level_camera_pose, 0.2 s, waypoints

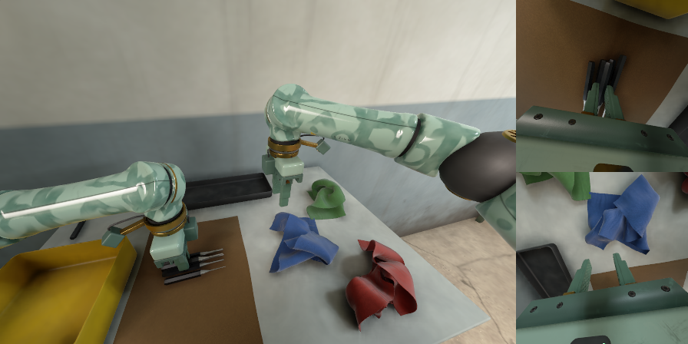R 56 280 343, 0 100 1, 26 1 -97, 40. L -168 375 227, 0 100 0, -26 0 96, 12. Base. Head 0 32. Camera 1244, 0 52 85, 100 0 0
R514570336500600501526501403040 L458594307500600500474500596012 B500500500 E500500

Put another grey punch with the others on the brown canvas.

L458594306500600500474500597008 E499500
